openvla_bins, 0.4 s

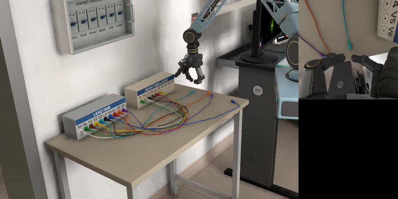R 250 -99 2103, 8 88 46, -56 -35 75, 15, tips 0 -20 158, 30 122 159, 0 18 160, -30 125 157. Base. Camera 799, -6 -92 -38

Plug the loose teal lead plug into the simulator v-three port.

126 135 131 130 130 131 25 128 128 128 128 127 129 128 128 128 128 128 128 128 128 128
